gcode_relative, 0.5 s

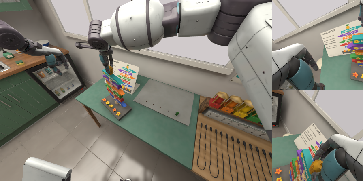R 615 310 419, -2 1 -100, 97 26 -1, 34, tips 21 30 153, 34 84 155, 9 86 155. L 511 567 439, 0 0 -100, -98 -18 0, 26, tips 22 -26 153, 22 -90 155, 9 -55 93. Base. Head 12 46. Camera 132 16 752, 68 15 -71, 22 -98 0

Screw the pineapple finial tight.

T1 G91 G1 X1.8 Y1.5 Z0.7 A0.2 B-0.4 C-42.4 S18.6
T1 M100 (thumb) 0.9 0.5 -1.0
T2 G91 G1 X0.0 Y0.0 Z0.0 A0.0 B0.0 C0.0 S25.7
